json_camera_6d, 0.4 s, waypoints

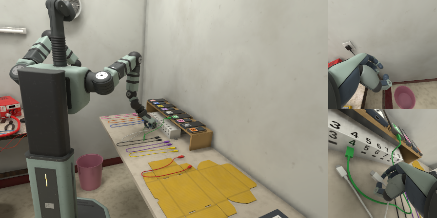R -91 136 1443, -5 90 44, 97 14 -17, 6, tips 15 26 90, 15 50 92, 6 38 53, -8 36 47. L -640 -174 1680, 25 71 66, 78 27 -57, 11, tips 15 -23 90, 14 -56 91, 6 -36 62, -8 -34 55. Base. Camera 647, 8 -94 -33
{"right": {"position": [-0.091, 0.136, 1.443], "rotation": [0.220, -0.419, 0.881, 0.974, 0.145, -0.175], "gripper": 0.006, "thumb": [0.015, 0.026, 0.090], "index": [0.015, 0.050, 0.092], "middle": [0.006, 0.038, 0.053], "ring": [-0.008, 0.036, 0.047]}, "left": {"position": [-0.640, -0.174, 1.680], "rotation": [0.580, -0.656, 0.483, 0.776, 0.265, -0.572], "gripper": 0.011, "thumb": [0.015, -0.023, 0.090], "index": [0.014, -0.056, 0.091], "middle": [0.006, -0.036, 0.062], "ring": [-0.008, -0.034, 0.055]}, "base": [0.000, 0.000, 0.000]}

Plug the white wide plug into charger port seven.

{"right": {"position": [-0.090, 0.139, 1.437], "rotation": [0.499, -0.362, 0.787, 0.866, 0.233, -0.442], "gripper": 0.000, "thumb": [0.015, 0.033, 0.088], "index": [0.016, 0.043, 0.088], "middle": [0.006, 0.038, 0.053], "ring": [-0.008, 0.036, 0.048]}, "left": {"position": [-0.640, -0.174, 1.680], "rotation": [0.579, -0.656, 0.483, 0.776, 0.264, -0.572], "gripper": 0.011, "thumb": [0.015, -0.022, 0.090], "index": [0.015, -0.056, 0.091], "middle": [0.006, -0.036, 0.062], "ring": [-0.008, -0.033, 0.055]}, "base": [0.000, 0.000, 0.000]}
